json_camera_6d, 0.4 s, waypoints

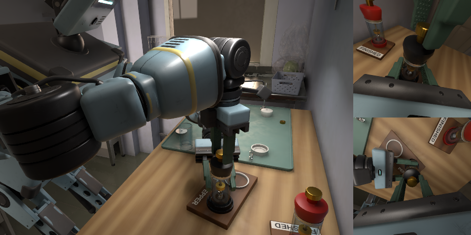R 99 79 519, 5 91 41, 38 36 -85, 35. L 103 159 554, -1 74 -67, -100 3 6, 46. Base. Camera 1272, -5 -91 -41
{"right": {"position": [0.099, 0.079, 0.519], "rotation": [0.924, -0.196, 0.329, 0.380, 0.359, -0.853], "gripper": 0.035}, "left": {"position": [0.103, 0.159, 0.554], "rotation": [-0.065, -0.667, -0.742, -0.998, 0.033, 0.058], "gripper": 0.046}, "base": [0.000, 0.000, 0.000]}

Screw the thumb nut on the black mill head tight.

{"right": {"position": [0.099, 0.080, 0.520], "rotation": [0.996, -0.074, 0.050, 0.076, 0.402, -0.912], "gripper": 0.017}, "left": {"position": [0.103, 0.159, 0.554], "rotation": [-0.066, -0.668, -0.741, -0.998, 0.033, 0.059], "gripper": 0.038}, "base": [0.000, 0.000, 0.000]}
